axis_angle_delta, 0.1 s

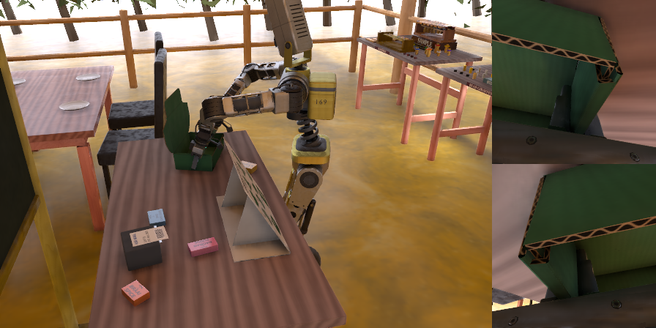R 497 -143 24, 41 -1 -91, -1 100 -1, 9. L 488 117 26, 33 1 -94, -2 100 0, 9. Base. Camera -50 1798 906, 16 -88 -45, -99 -17 -2

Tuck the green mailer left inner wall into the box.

right position: 0.0 -0.1 -0.4; rotation: -0.89 -0.09 -0.44 1.1; gripper: 0.6
left position: 0.5 0.0 -1.1; rotation: 0.10 -0.99 -0.11 4.5; gripper: 0.9
base: 0.0 0.0 0.0
